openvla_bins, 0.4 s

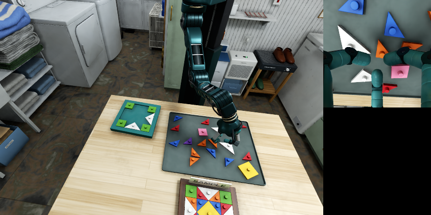R 286 156 774, -4 68 73, -84 -41 34, 23, tips 0 -20 136, 17 10 136, -18 10 136. Base. Camera 732, 4 -69 -73

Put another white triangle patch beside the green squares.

166 144 146 129 122 124 40 128 128 128 128 128 128 128 128 128 128 128 128
